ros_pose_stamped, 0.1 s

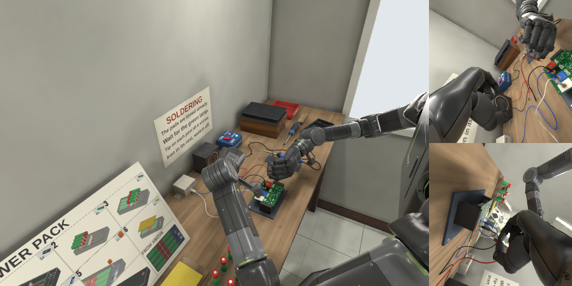R 444 -22 896, 81 49 -33, -52 86 0, 0, tips 18 36 106, 19 52 107, 7 45 63, -10 43 56, -22 42 51. L 523 79 953, 38 -33 -86, -3 93 -37, 6, tips 17 -32 106, 18 -62 108, 6 -43 74, -10 -40 66, -22 -38 59. Base. Camera 200 607 1487, 49 -67 -56, -83 -55 -7
right_pose: {position: {x: 0.4443, y: -0.0221, z: 0.8960}, orientation: {x: -0.217, y: 0.785, z: 0.157, w: 0.559}}
right_gripper: {position: 0.0000}
right_thumb: {thumb_x: 0.0178, thumb_y: 0.0361, thumb_z: 0.1061}
right_index: {index_x: 0.0192, index_y: 0.0517, index_z: 0.1074}
right_middle: {middle_x: 0.0067, middle_y: 0.0449, middle_z: 0.0629}
right_ring: {ring_x: -0.0103, ring_y: 0.0429, ring_z: 0.0560}
right_little: {little_x: -0.0222, little_y: 0.0416, little_z: 0.0507}
left_pose: {position: {x: 0.5231, y: 0.0789, z: 0.9529}, orientation: {x: -0.053, y: 0.963, z: -0.184, w: 0.189}}
left_gripper: {position: 0.0058}
left_thumb: {thumb_x: 0.0174, thumb_y: -0.0320, thumb_z: 0.1063}
left_index: {index_x: 0.0177, index_y: -0.0624, index_z: 0.1082}
left_middle: {middle_x: 0.0062, middle_y: -0.0432, middle_z: 0.0742}
left_ring: {ring_x: -0.0097, ring_y: -0.0404, ring_z: 0.0662}
left_little: {little_x: -0.0215, little_y: -0.0385, little_z: 0.0592}
base: {forward: 0.0000, left: 0.0000, turn_left: 0.000}

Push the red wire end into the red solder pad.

right_pose: {position: {x: 0.4433, y: -0.0217, z: 0.8848}, orientation: {x: -0.230, y: 0.775, z: 0.134, w: 0.572}}
right_gripper: {position: 0.0001}
right_thumb: {thumb_x: 0.0188, thumb_y: 0.0455, thumb_z: 0.1009}
right_index: {index_x: 0.0213, index_y: 0.0423, index_z: 0.1012}
right_middle: {middle_x: 0.0067, middle_y: 0.0443, middle_z: 0.0629}
right_ring: {ring_x: -0.0107, ring_y: 0.0424, ring_z: 0.0557}
right_little: {little_x: -0.0218, little_y: 0.0416, little_z: 0.0506}
left_pose: {position: {x: 0.5233, y: 0.0788, z: 0.9527}, orientation: {x: -0.053, y: 0.963, z: -0.184, w: 0.189}}
left_gripper: {position: 0.0055}
left_thumb: {thumb_x: 0.0176, thumb_y: -0.0321, thumb_z: 0.1063}
left_index: {index_x: 0.0178, index_y: -0.0627, index_z: 0.1081}
left_middle: {middle_x: 0.0061, middle_y: -0.0434, middle_z: 0.0745}
left_ring: {ring_x: -0.0097, ring_y: -0.0405, ring_z: 0.0662}
left_little: {little_x: -0.0213, little_y: -0.0385, little_z: 0.0592}
